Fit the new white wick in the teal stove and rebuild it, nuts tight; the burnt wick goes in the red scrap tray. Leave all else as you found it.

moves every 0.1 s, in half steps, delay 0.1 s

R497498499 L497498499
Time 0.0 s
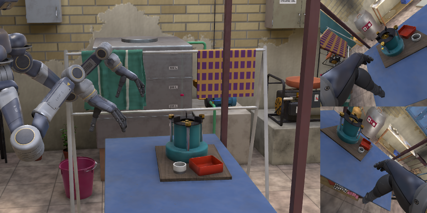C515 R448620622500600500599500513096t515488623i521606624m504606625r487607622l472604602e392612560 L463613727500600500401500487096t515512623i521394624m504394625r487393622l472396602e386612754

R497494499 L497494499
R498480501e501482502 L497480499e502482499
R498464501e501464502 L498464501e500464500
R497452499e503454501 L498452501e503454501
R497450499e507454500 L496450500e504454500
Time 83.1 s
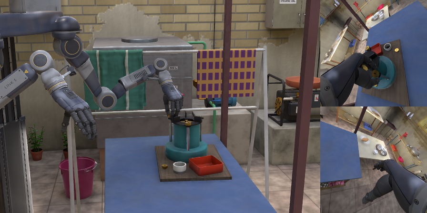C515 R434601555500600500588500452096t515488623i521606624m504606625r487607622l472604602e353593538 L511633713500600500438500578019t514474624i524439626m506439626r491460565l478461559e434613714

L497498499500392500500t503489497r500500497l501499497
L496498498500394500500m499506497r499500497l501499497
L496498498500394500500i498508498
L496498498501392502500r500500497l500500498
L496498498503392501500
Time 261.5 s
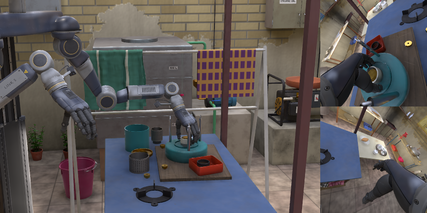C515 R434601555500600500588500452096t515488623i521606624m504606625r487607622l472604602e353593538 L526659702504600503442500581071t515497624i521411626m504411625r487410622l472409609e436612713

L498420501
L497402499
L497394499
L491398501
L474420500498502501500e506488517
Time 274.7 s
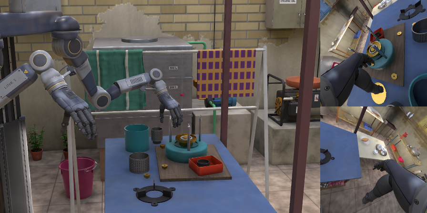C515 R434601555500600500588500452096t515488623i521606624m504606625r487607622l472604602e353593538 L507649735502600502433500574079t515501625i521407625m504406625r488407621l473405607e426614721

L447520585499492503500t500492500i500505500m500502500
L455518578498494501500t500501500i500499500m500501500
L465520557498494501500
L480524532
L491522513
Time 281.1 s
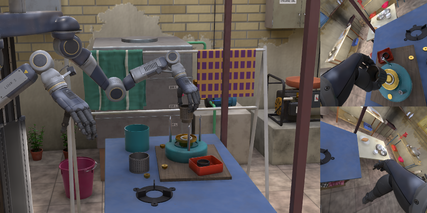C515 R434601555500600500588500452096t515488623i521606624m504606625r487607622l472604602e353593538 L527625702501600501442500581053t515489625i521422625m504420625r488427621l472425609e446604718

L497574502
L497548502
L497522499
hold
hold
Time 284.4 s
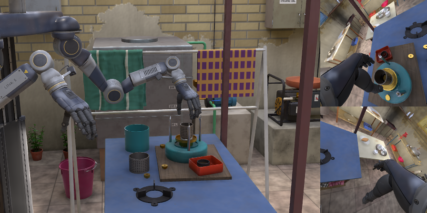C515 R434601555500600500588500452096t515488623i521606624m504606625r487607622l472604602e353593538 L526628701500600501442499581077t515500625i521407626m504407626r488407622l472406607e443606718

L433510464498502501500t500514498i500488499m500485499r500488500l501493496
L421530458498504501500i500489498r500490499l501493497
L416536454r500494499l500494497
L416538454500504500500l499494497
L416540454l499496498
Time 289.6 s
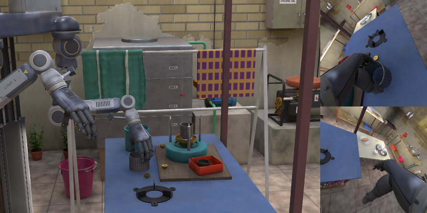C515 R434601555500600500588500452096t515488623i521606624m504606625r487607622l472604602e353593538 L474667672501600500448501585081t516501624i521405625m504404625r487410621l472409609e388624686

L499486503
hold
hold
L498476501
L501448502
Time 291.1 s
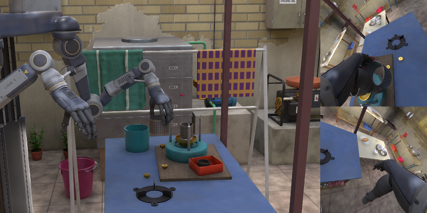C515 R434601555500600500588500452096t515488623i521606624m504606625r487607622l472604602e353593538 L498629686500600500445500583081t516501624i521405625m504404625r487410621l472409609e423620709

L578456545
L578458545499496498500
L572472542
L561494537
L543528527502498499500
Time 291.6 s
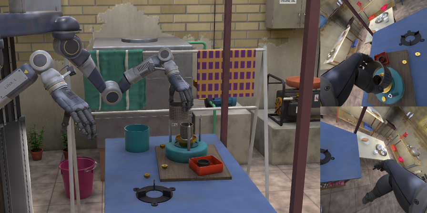C515 R434601555500600500588500452096t515488623i521606624m504606625r487607622l472604602e353593538 L520619698499600500443500582081t516501624i521405625m504404625r487410621l472409609e443606718

L525558517e497500502
L509580506501498497500e482516497
L501584502
L497570499
L497546499
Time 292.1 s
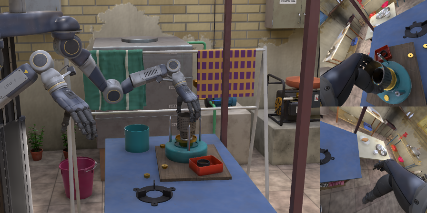C515 R434601555500600500588500452096t515488623i521606624m504606625r487607622l472604602e353593538 L527635702500600500441500581081t516501624i521405625m504404625r487410621l472409609e442607718

L497520499
L496504500
hold
hold
hold
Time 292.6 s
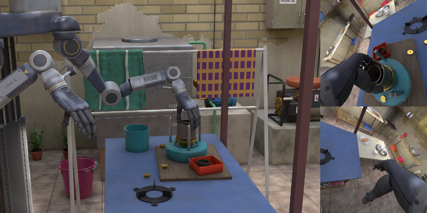C515 R434601555500600500588500452096t515488623i521606624m504606625r487607622l472604602e353593538 L527642702500600500441500581081t516501624i521405625m504404625r487410621l472409609e441608717

hold
Lt498484501i499509501m501505500
L496496498
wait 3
L497502499
L496504498
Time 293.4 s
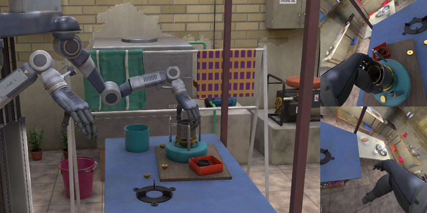C515 R434601555500600500588500452096t515488623i521606624m504606625r487607622l472604602e353593538 L527641702500600500441500581081t514502624i521406625m504404625r487410621l472409609e440608717

L496508498t501484501
L497510499
L497512499
L497510499
hold
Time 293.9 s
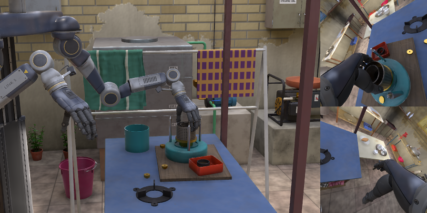C515 R434601555500600500588500452096t515488623i521606624m504606625r487607622l472604602e353593538 L527644702500600500441500581081t515502624i521406625m504404625r487410621l472409609e440609716

L498500501
hold
hold
L497498499t500488501i499507500m500504500
Lt500496500i500502500m500501500r500501500
Lt500501500i500499500m500499500r500499500l500499500
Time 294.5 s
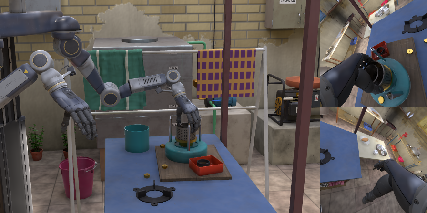C515 R434601555500600500588500452096t515488623i521606624m504606625r487607622l472604602e353593538 L527645702500600500441500581081t515502624i521406625m504405625r487410621l472409609e440609716

Lt500502500i500498500m500498500r500497500l500498499
Lt500503500i500497500m500496500r500496500l500497499
Lt500504500i500496500m500495500r500495500l500495498
Lt500509498i500491499m500490499r500488500l499486493
Li500492499m500492500
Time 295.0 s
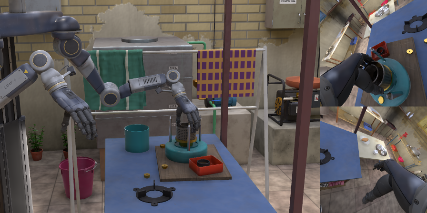C515 R434601555500600500588500452096t515488623i521606624m504606625r487607622l472604602e353593538 L527645702500600500441500581090t515506624i521402625m504400625r487406621l472407608e440609716

Lt500505499r500492500l500491495
Lm500499500r500495500
L498494501
L497476499
L496452500
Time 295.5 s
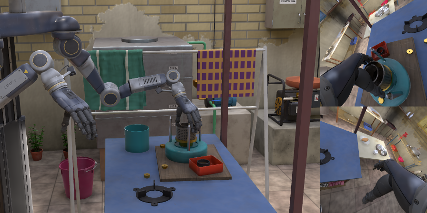C515 R434601555500600500588500452096t515488623i521606624m504606625r487607622l472604602e353593538 L527645702500600500441500581096t515514623i521394624m504393625r487392621l472397603e440609716

L493432504
L486426509
L468444518498498501500
L448470530498496501500t500503498i500496498m500496498r500496498l499495496
L428490543501494502500t500510494i500486492m500488492r500489493l500488491
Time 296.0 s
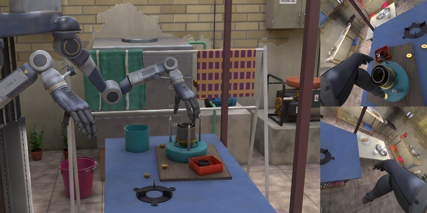C515 R434601555500600500588500452096t515488623i521606624m504606625r487607622l472604602e353593538 L523629704501600500441500581096t515513623i521394624m504393625r487392621l472396603e441608718

L416500551501492502500t501517489i500482487m500484489r501486490l499485488
L411504554500492500500t499515490m500486490
L410506552500492500500t500509493i500492492r500491493
L412506551500492500500l499496496
L413506553499492503500l499496496e446520494
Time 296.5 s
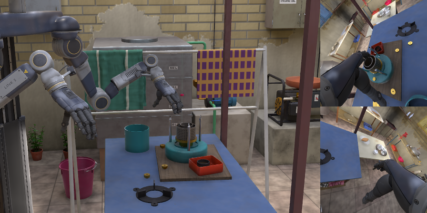C515 R434601555500600500588500452096t515488623i521606624m504606625r487607622l472604602e353593538 L501629717501600500435501576096t515531611i521376612m504375613r488377611l472383592e425616717

L411508554499492503500
L413512553500492500500
L418524550500494500500
L426540547501494502500
L444562535
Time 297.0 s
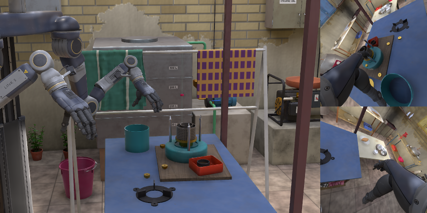C515 R434601555500600500588500452096t515488623i521606624m504606625r487607622l472604602e353593538 L478633731501600500429501571096t515532610i521375611m504375612r487374608l471379588e411621712

L463576521499498503500
L483566511
L495546503500498500500
L498522501
hold
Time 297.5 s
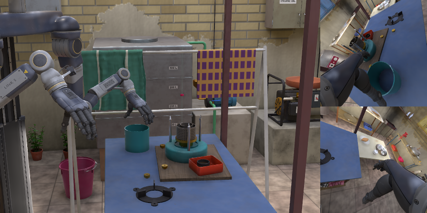C515 R434601555500600500588500452096t515488623i521606624m504606625r487607622l472604602e353593538 L469649736500600499428500569096t515532610i521375611m504375612r487374608l471379588e406624705

hold
hold
hold
L498518501
L497536502t500498502i500504503m500504503r500504503l501504504
L497540502t500496503i500505504m500505504r500505504l501505505
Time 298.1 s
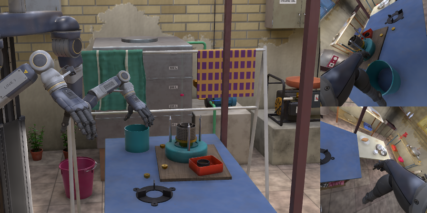C515 R434601555500600500588500452096t515488623i521606624m504606625r487607622l472604602e353593538 L469653736500600499427500569096t515532610i521375611m504375612r487374609l471379588e405624704

L498532501502500499500r500505504l501504504
L498518501t500497502i500503502m500503502
hold
hold
Lt500499501i500504503m500504503r500505503l500504503
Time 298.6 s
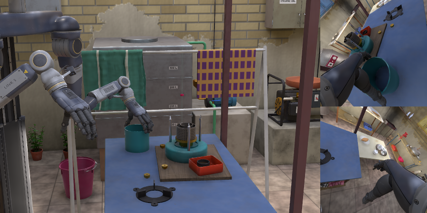C515 R434601555500600500588500452096t515488623i521606624m504606625r487607622l472604602e353593538 L469659737500600500427500569096t516527614i521381615m504380617r488379613l472384593e404624702

Lt500498501l500505504
Lt500496503i500504503m500504503r500505503
Lt500496503i500504503m500505503r500504503l500505504
Lt500496502i500505503m500505503r500503503l500506504
Lt500496502i500505503m500504503r500504503l500505504
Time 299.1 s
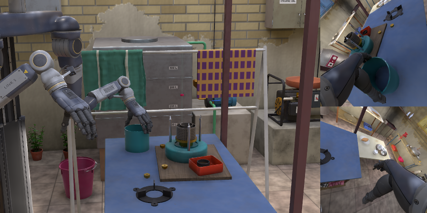C515 R434601555500600500588500452096t515488623i521606624m504606625r487607622l472604602e353593538 L469658737500600500427500569096t515523617i521386620m504386621r488386617l472390598e404624702

Lt500496502i500501500m500504503r500505503l500505503
Lt500501500m500505503r500506503l500504503
Lm500503501r500506502
Lt500495502i500505503m500502500l500501501
Lt499487504i500508503m500503499
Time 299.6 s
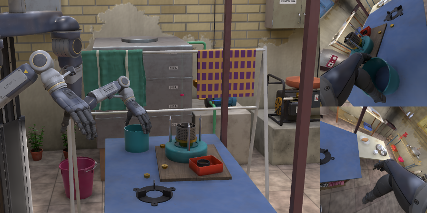C515 R434601555500600500588500452096t515488623i521606624m504606625r487607622l472604602e353593538 L469658737500600500427500569096t516522618i521388620m504390624r488393621l472397603e404624702

Lt499482505i500510504m500504500r500503501
Lt499485504m500506501r500504501
Lt499488503i499512504r500503501
Lt498489502m500508501r501504501
hold
hold
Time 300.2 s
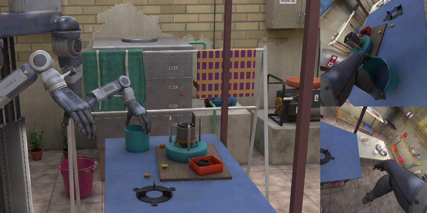C515 R434601555500600500588500452096t515488623i521606624m504606625r487607622l472604602e353593538 L469658737500600501427499569096t517517620i521387620m504388623r487392621l472397603e404624702

L498490501t496490502m501509502
L498480501
L498474501
L497474499
L497482499
L498492501
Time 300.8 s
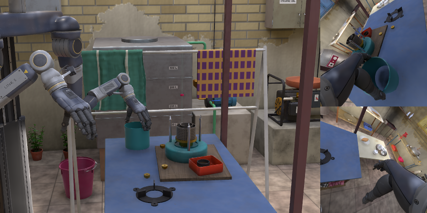C515 R434601555500600500588500452096t515488623i521606624m504606625r487607622l472604602e353593538 L469654737500600500427500569096t516517620i521387620m504388623r487392621l472397603e405624703

Lt496491502r501505501
hold
hold
hold
L498472501
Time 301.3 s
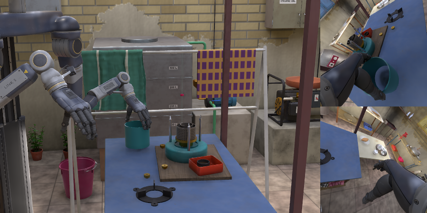C515 R434601555500600500588500452096t515488623i521606624m504606625r487607622l472604602e353593538 L469653737500600500427500569096t515518620i521388621m504389623r487392621l472397603e405624704

L498444501
L498418501
L497404499
L500402500e515484554
L500408500t497491502e491478576
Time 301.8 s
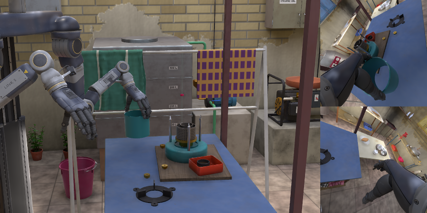C515 R434601555500600500588500452096t515488623i521606624m504606625r487607622l472604602e353593538 L469637737500600500427500569096t515518620i521388621m504389623r487392621l472397603e408623709

L502410499e483468589
L509406492498502501500e494458591
L529410479498504501500e520454580
L554426466500506500500e545456559
L573448454500506500500e559460541
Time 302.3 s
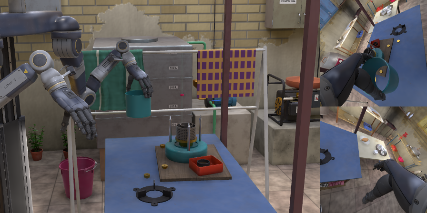C515 R434601555500600500588500452096t515488623i521606624m504606625r487607622l472604602e353593538 L472611735500600500428500570096t515518620i521388621m504389623r487392621l472397603e408613732

L583468448500508500500e559464529
L588482444500508500500e560466516
L588486444502508499500t498492502r502505502e565468506
L586488446501508497500e568468499
L586488446501508497500e570464494
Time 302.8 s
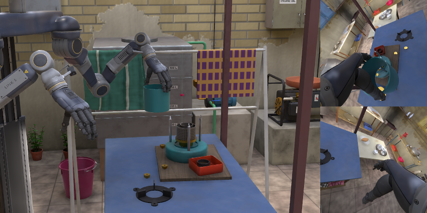C515 R434601555500600500588500452096t515488623i521606624m504606625r487607622l472604602e353593538 L496603721499600501434498575096t515518620i521388621m504389623r488392621l472397603e426602739

L588492444501508497500i498512504r501507502e570462487
L588500444501508497500e570462480
L581520452502508499500
L565546461502506499500
L542572473499504498500
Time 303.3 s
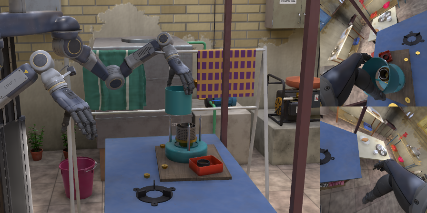C515 R434601555500600500588500452096t515488623i521606624m504606625r487607622l472604602e353593538 L520603706498600502440498580096t516519620i521388621m504389623r488393622l472397603e444593735

L520592487
L505602497
L498602501
L496588500
L496564500
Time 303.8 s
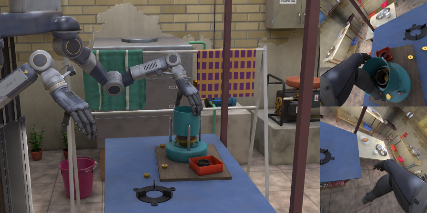C515 R434601555500600500588500452096t515488623i521606624m504606625r487607622l472604602e353593538 L527628702499600501441498581096t516519620i521388621m504389623r488393622l472397603e442600728

L497534499
L497512499
hold
L497496502
hold
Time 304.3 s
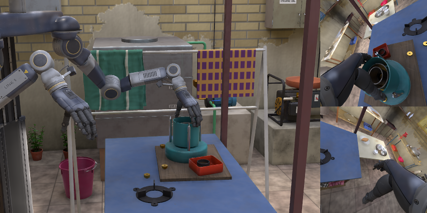C515 R434601555500600500588500452096t515488623i521606624m504606625r487607622l472604602e353593538 L527638702499600501442498581096t516519620i521388621m504389623r488393622l472397603e440603726

hold
hold
L498498501502502499500
L498502501502502496500
L500508500
L497512499
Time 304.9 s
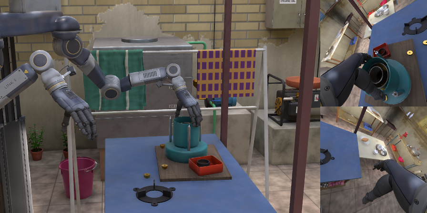C515 R434601555500600500588500452096t515488623i521606624m504606625r487607622l472604602e353593538 L527638702500600502442498582096t516519620i521388621m504389623r488393622l472397603e440604726

hold
L497500499
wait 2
L497498499t497493501i499509503m501506501r501505501
Lt499498500i500503501m500502500r500502501
Lt500501500i500499500m500499500r500499500
Lt500502499i500498499m500498499r500497499l500498499
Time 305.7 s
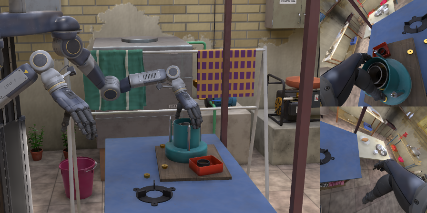C515 R434601555500600500588500452096t515488623i521606624m504606625r487607622l472604602e353593538 L527640702501600502442498582096t516519619i521388621m504389623r488393622l472397603e439604726

Lt500503498i500497498m500496498r500496498l500497498
Lt499503498i500496497m500495497r500496497l500496497
Lt501508494i500489491m500488491r500486490l500487490
Lt500510493i500490492m500489491l498483486
Lt498507494r500491493
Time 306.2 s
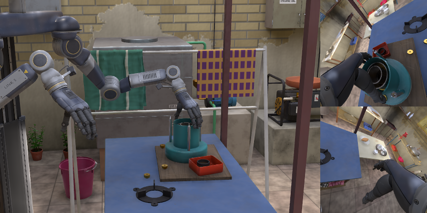C515 R434601555500600500588500452096t515488623i521606624m504606625r487607622l472604602e353593538 L527640702501600502442498582096t516525617i521382617m504382619r487386617l472393600e439604726

Lt499503496r500494496
L498496501t500500499l500498498
L497478499
L497460499
L498456501r500500499
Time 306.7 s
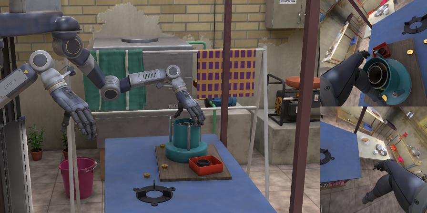C515 R434601555500600500588500452096t515488623i521606624m504606625r487607622l472604602e353593538 L527639702501600502442498582096t515532610i521375611m504374612r487374609l470379588e440604726

L497462502
L497478499
L497492499
hold
hold
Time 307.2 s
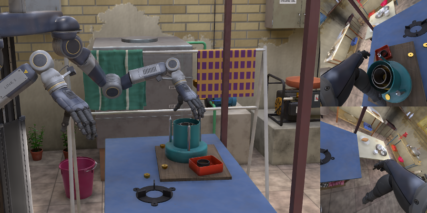C515 R434601555500600500588500452096t515488623i521606624m504606625r487607622l472604602e353593538 L527631702501600502442498582096t515532611i521375611m504374612r487374608l470379588e441602727

hold
Le504506488
Le506512472
Le507514467
Le509514466
Le509512466
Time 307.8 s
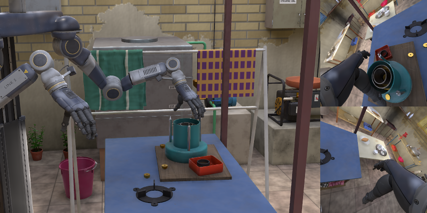C515 R434601555500600500588500452096t515488623i521606624m504606625r487607622l472604602e353593538 L527631702501600502442499582096t515532611i521375611m504374612r487374608l470379588e442604723

Le508508471
hold
hold
hold
Lt500499501i499502502m500504501r500501501
Lt500494505i497507506m500529505r500517507l500504504
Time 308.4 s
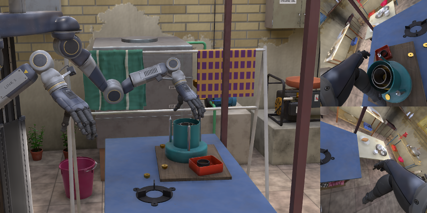C515 R434601555500600500588500452096t515488623i521606624m504606625r487607622l472604602e353593538 L527631702501600502442498582096t515532611i521375611m504374612r487374608l470379588e443606717

Lt500488509i495514510m501565491r500557503l502533518
Lt500484510i495517510m502571469r502580474l507569507
Lt500486507i497513507m502549462r503564455l508575475
Lt501491504r502528459l505547456
Lt500496501m501505489r501506478l502514465
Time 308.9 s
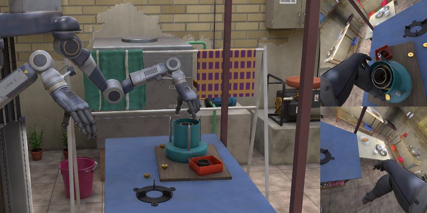C515 R434601555500600500588500452096t515488623i521606624m504606625r487607622l472604602e353593538 L527631702501600502442498582080t515516621i515392622m505451588r489454589l476447596e443606717

Lt500499501m500502494l501501488
Ll501500498
L496482505500496500500r500500498l501500498
L496464512500494500500t500494501i500503501m500500499
L493470530500484500500t500484502i500511502l500500498
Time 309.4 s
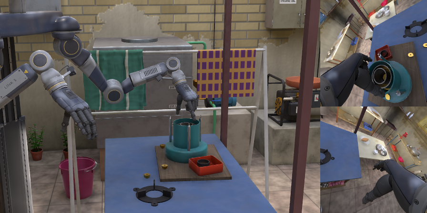C515 R434601555500600500588500452096t515488623i521606624m504606625r487607622l472604602e353593538 L527630703501600502441498581072t515512623i515394624m506457575r490460567l479461562e443606718

L490488551500474500500t500484501i500512502
L488506567498468501500t500488500i500514500
L488514571497464499500t500490500i500511500
L487518572499462498500t500486500i500511500
L487516572500462500500t500485500i500513500
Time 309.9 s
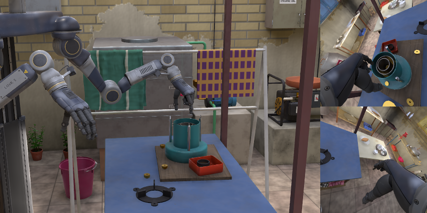C515 R434601555500600500588500452096t515488623i521606624m504606625r487607622l472604602e353593538 L525628717500600501423499564044t515493624i515412625m506456575r490460566l478461560e439608720

L487516572500464500500t500489500i500512500
L487516572500464500500t500491500i500512500
L487520572500464500500t500501500i500502500
L487524572500464500500t500494499i500508499m500500498r500499499l501499498
L487540570500464500500t500497500i500504500m500500499r500499500l501500500
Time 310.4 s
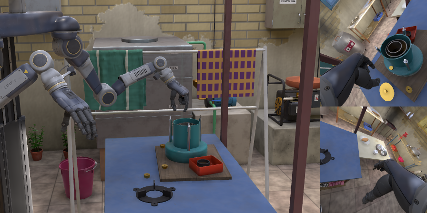C515 R434601555500600500588500452096t515488623i521606624m504606625r487607622l472604602e353593538 L522633737500600500406499533020t515477625i515428626m506457574r490460566l478461560e433611721

L488556567499464498500t500495499i500506499l500500499
L490576551501474497500t499500500i499500500m500500501r500500501l500500501
L493594533502484499500t500496499i500504499l500500499
L495600515t500501500i500500501l501500500
L498598504502498499500t501496499i501504499
